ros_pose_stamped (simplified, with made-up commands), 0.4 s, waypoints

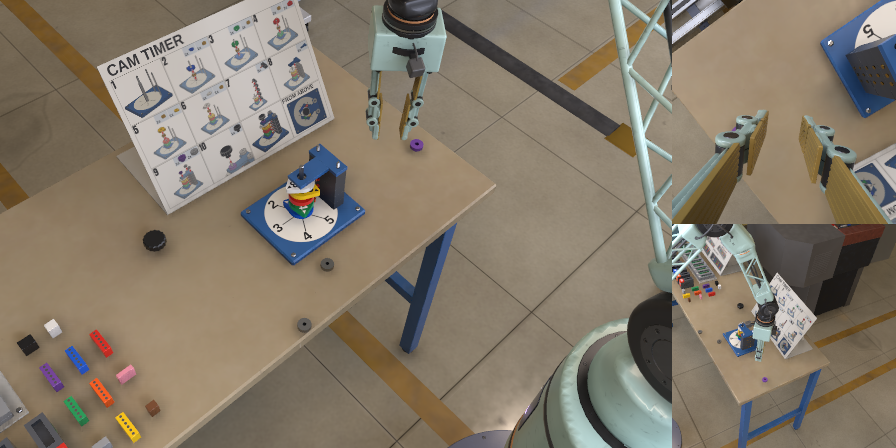R 664 -163 923, 0 2 -100, 66 75 1, 42. Camera 85 585 1860, 41 -43 -80, -68 -73 5
pose: {position: {x: 0.6642, y: -0.1631, z: 0.9227}, orientation: {x: -0.353, y: -0.935, z: -0.009, w: 0.003}}
gripper: {position: 0.0419}

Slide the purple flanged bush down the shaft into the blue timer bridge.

pose: {position: {x: 0.6553, y: -0.2499, z: 0.8799}, orientation: {x: -0.112, y: -0.994, z: 0.001, w: -0.001}}
